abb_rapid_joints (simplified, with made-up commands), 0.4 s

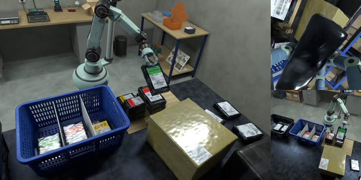R joints -46 3 122 -80 53 117, 447 201 375, 78 -24 -57, 55 -17 82, 36, tips 0 -47 145, 6 14 139, -5 14 138. Torso joints 283. Base. Camera 1164 -757 1104, -52 58 -63, 70 71 8
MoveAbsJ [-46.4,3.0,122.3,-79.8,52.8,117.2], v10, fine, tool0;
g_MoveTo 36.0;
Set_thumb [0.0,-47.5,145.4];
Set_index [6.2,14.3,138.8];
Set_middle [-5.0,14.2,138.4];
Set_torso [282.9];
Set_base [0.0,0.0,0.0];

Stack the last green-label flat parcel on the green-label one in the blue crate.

MoveAbsJ [-30.9,-5.6,118.8,-64.6,41.6,89.7], v300, fine, tool0;
g_MoveTo 21.0;
Set_thumb [0.0,-14.2,135.8];
Set_index [-6.5,-3.4,126.1];
Set_middle [7.2,-4.5,125.9];
Set_base [0.1,0.0,0.0];
